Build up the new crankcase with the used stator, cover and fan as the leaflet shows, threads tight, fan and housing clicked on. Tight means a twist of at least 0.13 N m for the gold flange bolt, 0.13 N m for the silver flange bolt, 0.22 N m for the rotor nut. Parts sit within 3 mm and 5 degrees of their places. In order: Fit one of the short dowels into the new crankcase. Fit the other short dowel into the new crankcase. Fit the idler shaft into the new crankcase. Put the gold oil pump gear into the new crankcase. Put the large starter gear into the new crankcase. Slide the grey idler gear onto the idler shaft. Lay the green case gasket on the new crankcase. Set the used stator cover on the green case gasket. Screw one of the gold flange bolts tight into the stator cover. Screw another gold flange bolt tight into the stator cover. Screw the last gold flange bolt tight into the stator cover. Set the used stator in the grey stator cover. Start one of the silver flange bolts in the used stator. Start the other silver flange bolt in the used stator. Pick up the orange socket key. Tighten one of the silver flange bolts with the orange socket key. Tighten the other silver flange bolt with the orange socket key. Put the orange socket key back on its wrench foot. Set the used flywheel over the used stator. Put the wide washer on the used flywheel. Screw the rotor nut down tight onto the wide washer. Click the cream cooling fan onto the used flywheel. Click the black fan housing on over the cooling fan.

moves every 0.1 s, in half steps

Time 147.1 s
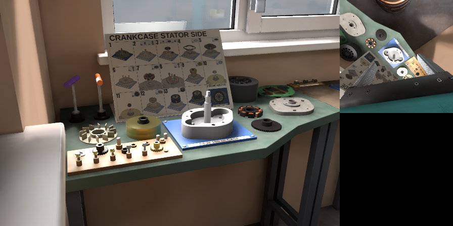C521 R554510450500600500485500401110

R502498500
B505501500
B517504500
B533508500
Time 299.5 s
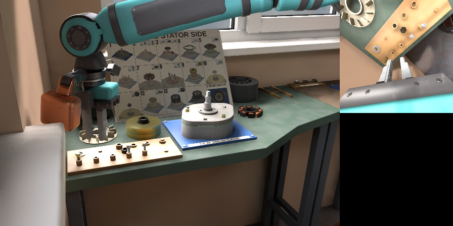C521 R455577413500600500599500484022

R435520496500410500500
R459518498500438500500
R482510499500468500500
hold
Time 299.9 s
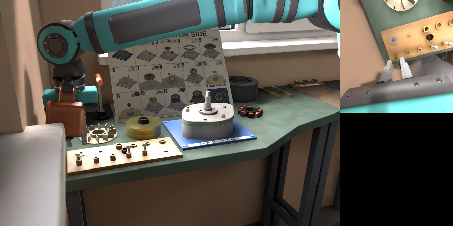C521 R446581413500600500596500528022

hold
hold
R500514502498498500500
R500530502498496500500
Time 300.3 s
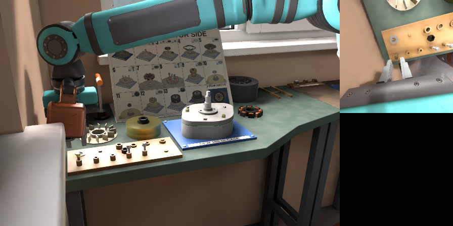C521 R446582413500600500596500529022

R502538502
R502532500
hold
hold
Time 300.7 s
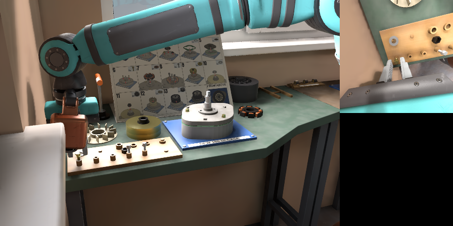C521 R446588413500600499595500530022

hold
R502498502500500502478
hold
hold
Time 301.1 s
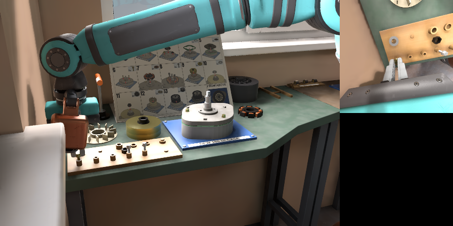C521 R446588413500600500595500530009

hold
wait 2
R502476500
R504456501
R520438509
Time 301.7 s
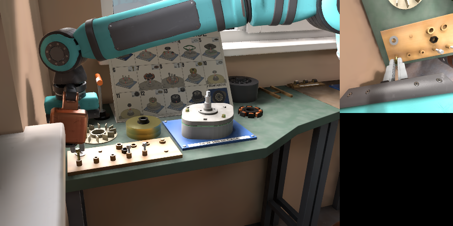C521 R446584413500600500595500530009

R540436522
R576442543
R605454562
R624468577
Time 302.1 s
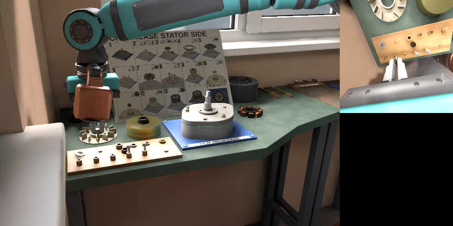C521 R460574421499600499595501530009

R625476587
R622482594
R617486599502500498500
R615488601
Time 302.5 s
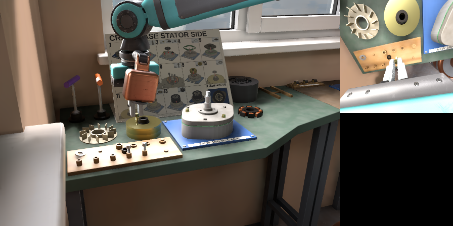C521 R481572437499600499595501531009

R614490603
R614490605
R614488605
R612488606
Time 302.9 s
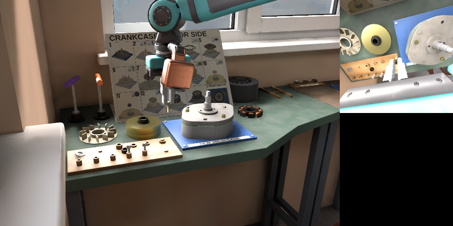C521 R502570456499600499595501531009

R612490604
R612494604
R607498600
R590508585
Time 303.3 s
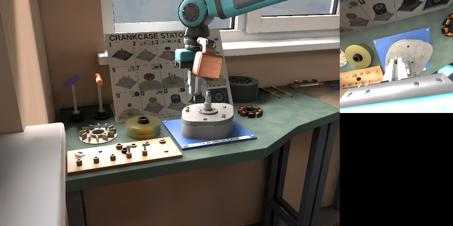C521 R521570475499600499595501531009

R567514562
R538514534
R516506514
hold
